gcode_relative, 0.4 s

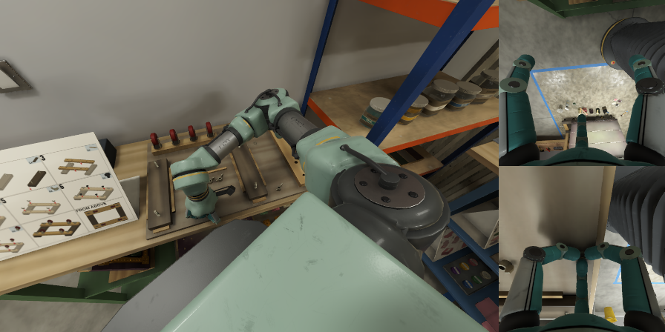R 356 -115 12, 0 0 -100, -59 81 0, 10, tips 0 -12 133, 12 7 133, -11 7 133. L 346 397 281, 0 0 -100, 0 -100 0, 142, tips 0 82 147, 71 -41 147, -71 -41 147. Base. Head -42 52. Camera 79 -49 598, 45 -42 -79, -68 -74 0

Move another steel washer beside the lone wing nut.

T1 G91 G1 X0.0 Y-1.6 Z17.5 A0.0 B0.0 C0.5 S0.0
T1 M100 (thumb) 0.0 1.1 -0.7
T1 M100 (index) -1.1 -0.5 -0.7
T1 M100 (middle) 1.1 -0.5 -0.8
